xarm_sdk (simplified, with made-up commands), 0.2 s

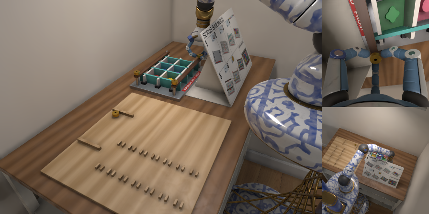R 513 -304 68, 1 1 -100, 74 -68 0, 29, tips 0 -23 132, 19 11 133, -19 11 133. Base. Camera 170 684 522, 40 -70 -59, -87 -48 -2
arm.set_servo_cartesian([512.6, -304.5, 67.8, 179.9, -0.7, 47.3])
arm.set_gripper_position(171)
arm.move_thumb(0.0, -22.7, 132.1)
arm.move_index(19.4, 10.9, 132.8)
arm.move_middle(-18.9, 10.9, 132.7)
base.move(0.0, 0.0, 0.0)

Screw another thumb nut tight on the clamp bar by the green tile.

arm.set_servo_cartesian([512.7, -304.5, 68.6, 179.5, -0.4, 70.8])
arm.set_gripper_position(150)
arm.move_thumb(0.0, -19.7, 133.1)
arm.move_index(16.4, 9.9, 132.8)
arm.move_middle(-15.9, 9.9, 132.7)
base.move(0.0, 0.1, 0.0)
